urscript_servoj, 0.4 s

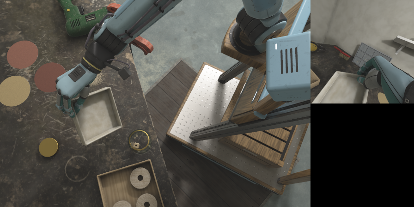R joints -56 22 -14 116 -55 -42 53, 603 482 217, -1 56 -83, 37 77 52, 0, tips 15 40 124, 24 54 125, 5 54 125, -10 40 59, -20 37 55. Torso joints 543. Camera 305 532 922, 14 -24 -96, -88 -47 -1
servoj([-0.9808, 0.3906, -0.2439, 2.0309, -0.9600, -0.7268, 0.9230])
rq_move(255)
set_thumb([0.015, 0.040, 0.124])
set_index([0.024, 0.054, 0.125])
set_middle([0.005, 0.054, 0.125])
set_ring([-0.010, 0.040, 0.059])
set_little([-0.020, 0.037, 0.055])
set_torso([0.543])

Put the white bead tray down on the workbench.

servoj([-0.8691, 0.5041, -0.2111, 2.0038, -0.9771, -0.6890, 1.2102])
set_thumb([0.017, 0.059, 0.116])
set_index([0.022, 0.044, 0.121])
set_middle([0.005, 0.045, 0.121])
set_little([-0.020, 0.038, 0.055])
